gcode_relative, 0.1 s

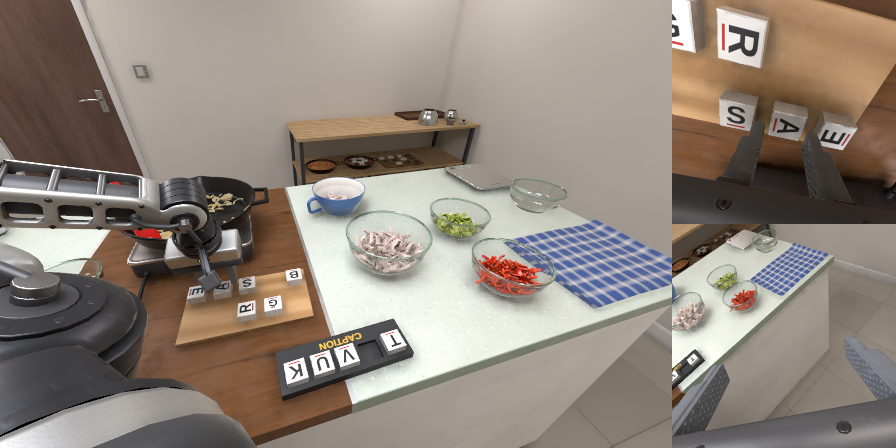R 277 -279 347, 75 33 -57, 38 -92 -4, 110. L 234 492 48, 16 25 -96, -84 54 0, 37. Base. Head 43 33. Camera 105 61 430, 62 57 -54, 68 -73 0

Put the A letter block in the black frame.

T2 G91 G1 X0.4 Y-0.9 Z-5.2
